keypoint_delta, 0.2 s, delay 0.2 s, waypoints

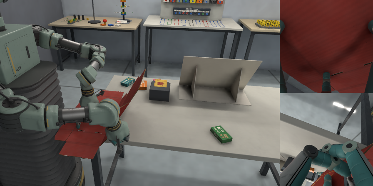R -61 635 678, 20 91 37, -93 5 37, 85, tips 0 31 97, -14 -8 111, -89 56 133. L -245 675 891, 0 100 0, 99 0 -15, 142, tips 0 82 146, 72 -41 146, -72 -41 146. Base. Camera 1469, 1 50 86, 100 -1 0

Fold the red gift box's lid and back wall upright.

R495496525499505502473507481t500498505i496497488m483495489 L503513501484505504499493499t500491503i489503504m503505502 B500500500
